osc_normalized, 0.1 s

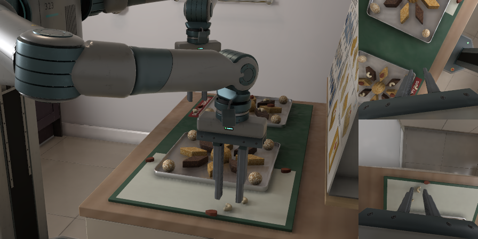R 650 -264 45, 0 0 -100, -100 3 0, 32. L 447 209 95, 0 0 -100, -84 -54 0, 34. Base. Camera 815 -1119 518, -29 90 -34, 95 31 0

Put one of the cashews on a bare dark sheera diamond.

[0.001, -0.003, -0.032, 0.000, 0.000, 0.000, 0.50, 0.000, 0.000, 0.000, 0.000, 0.000, 0.000, 0.47, 0.000, 0.000, 0.000]
